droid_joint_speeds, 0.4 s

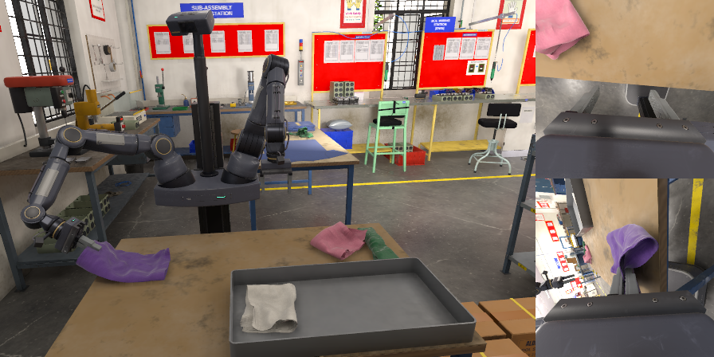R joints 53 60 23 68 15 73 -39, 495 -351 86, 13 84 -53, -6 -53 -85, 3. L joints -2 9 -13 126 -26 44 8, 330 281 197, 0 0 -100, -1 -100 0, 90. Torso joints 579. Base. Camera 1577 139 665, -94 8 -32, 10 100 -3

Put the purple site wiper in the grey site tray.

[-0.22, -0.44, -0.04, 0.41, -0.06, -0.33, 0.24, 1.00, 0.00, 0.00, 0.00, 0.00, 0.00, 0.00, 0.00, 0.18, 0.000, 0.000, 0.000, 0.000]
